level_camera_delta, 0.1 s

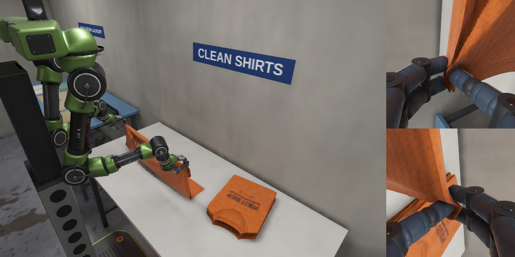R -47 757 946, 61 56 57, 40 -83 38, 0, tips 0 -5 142, 12 5 147, -12 5 147. L -482 761 1402, 61 56 56, -41 83 -38, 0, tips 0 7 145, 12 -10 147, -12 -9 147. Base. Camera 1017, 0 50 87, 100 1 0

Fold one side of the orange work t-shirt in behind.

R505500503500500500501t500520488i500478488m500479488 L504500504500500500501t500473484i500523488m500524488 B497500500
